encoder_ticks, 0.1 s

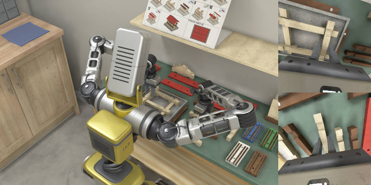R joints 117 49 -122 117 -79 73 -25, 388 -201 25, 0 0 -100, 100 -5 0, 17. L joints 110 37 -104 119 -76 81 -102, 360 112 62, -1 0 -100, 0 100 0, 28. Torso joints 328. Base. Camera -650 -665 1198, 57 48 -66, 62 -79 -4
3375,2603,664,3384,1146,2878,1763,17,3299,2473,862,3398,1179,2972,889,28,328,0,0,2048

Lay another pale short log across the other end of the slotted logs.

3394,2595,683,3381,1177,2896,1816,0,3316,2487,874,3392,1201,2992,894,28,328,0,0,2048
